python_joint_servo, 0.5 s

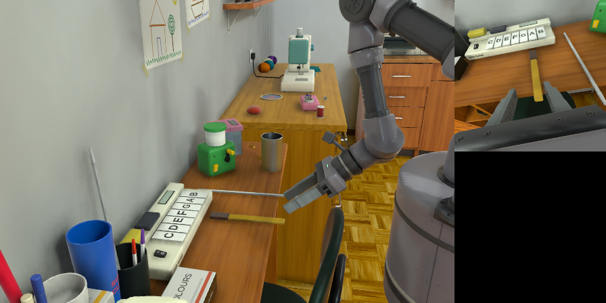R joints 1 59 142 114 78 -40, 389 158 72, 48 63 -61, 79 -61 0, 54. Torso joints 208. Camera -295 720 571, 81 -45 -38, -50 -86 -3
arm.servo_j([0.021, 1.036, 2.475, 1.988, 1.364, -0.704])
arm.gripper.move(0.054)
torso.move(0.208)

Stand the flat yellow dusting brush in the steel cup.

arm.servo_j([0.037, 1.100, 2.472, 2.029, 1.431, -0.758])
